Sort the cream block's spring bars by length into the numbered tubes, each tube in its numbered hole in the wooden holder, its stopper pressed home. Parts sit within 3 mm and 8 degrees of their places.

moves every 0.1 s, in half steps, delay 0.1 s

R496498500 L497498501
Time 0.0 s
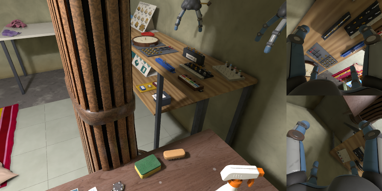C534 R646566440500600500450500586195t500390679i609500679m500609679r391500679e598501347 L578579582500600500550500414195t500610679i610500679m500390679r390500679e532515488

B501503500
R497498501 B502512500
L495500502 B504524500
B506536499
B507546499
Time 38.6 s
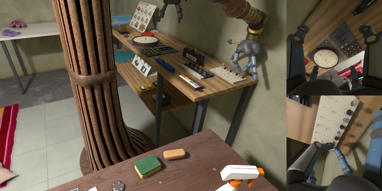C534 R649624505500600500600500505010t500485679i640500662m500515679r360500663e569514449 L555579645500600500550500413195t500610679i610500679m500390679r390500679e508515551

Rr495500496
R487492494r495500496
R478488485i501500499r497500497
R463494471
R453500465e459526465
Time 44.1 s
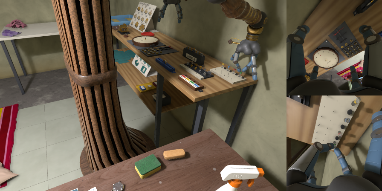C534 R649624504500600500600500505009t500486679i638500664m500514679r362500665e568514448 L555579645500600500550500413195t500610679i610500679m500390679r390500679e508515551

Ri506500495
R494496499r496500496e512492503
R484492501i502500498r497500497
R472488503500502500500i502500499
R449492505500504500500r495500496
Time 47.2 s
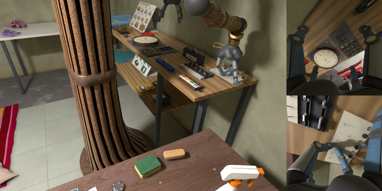C534 R627632506500600500600500500012t500485679i644500660m500516679r354500657e550525443 L555579645500600500550500413195t500610679i610500679m500390679r390500679e508514551

Rt500505500m500494499
Rt500505500m500493499
R496496498t500505500m500494500
R496486498t500502499i502500498m500496498r502500502
R496474498i501500499r505500504
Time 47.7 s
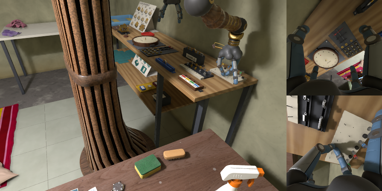C534 R627632506500600500600500500000t500491680i643500661m500509680r354500657e550525443 L555579645500600500550500413195t500610679i610500679m500390679r390500679e508514551

R500458500t500501498i499500500r507500505
R509446500m500498498r506500505
R540458494i501500499r504500503
R570478491
R581492492e590448520
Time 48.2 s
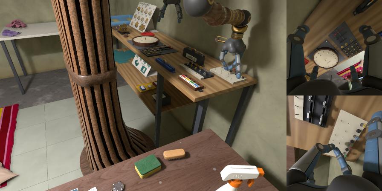C534 R631622506500600501600500500000t500490679i637500665m500509678r361500663e551525442 L554579645500600500550500413195t500610679i610500679m500390679r390500679e508514551

R576498494e583448526
R556496493
R533494496
R512494497
hold
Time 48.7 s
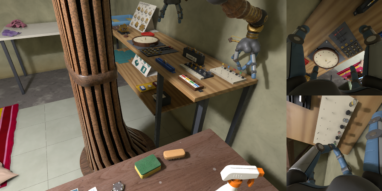C534 R649621504500600500600500500000t500491679i638500665m500509678r363500664e568514446 L555579645500600500550500413195t500610679i610500679m500390679r390500679e508514551

hold
hold
hold
hold
R497500501
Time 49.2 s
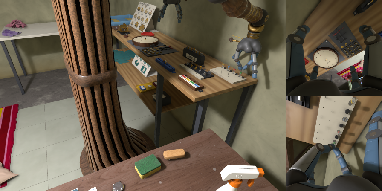C534 R649621504500600500600500500000t500491679i638500665m500509678r363500664e569514447 L555579645500600500550500413195t500610679i610500679m500390679r390500679e508514551

R497500501
hold
hold
hold
R496506498
R496514498i502500498m500499499r500500501
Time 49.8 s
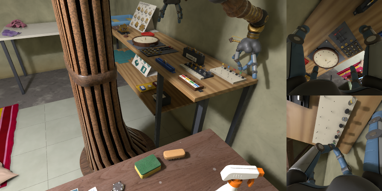C534 R649621504500600500600500500000t500491679i638500665m500509678r363500664e569514447 L555579645500600500550500413195t500610679i610500679m500390679r390500679e508514551

R496510500t500501500i501500499m500499500
Rt500499500i501500500m500501500r501500500
Rt500498500m500501500
Rt500497500m500502500r502500500
Rt500497500i500500501m500503500r503500501
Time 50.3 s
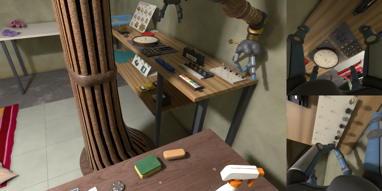C534 R649624504500600500600500500001t500490679i636500666m500510679r366500667e569513448 L555579645500600500550500413195t500610679i610500679m500390679r390500679e508514551

Rt500496500i503500498m500505500r492500493
Ri506500495r488500490
Ri506500495r486500489
Rt500499500i505500495r487500489
R494496499i504500496
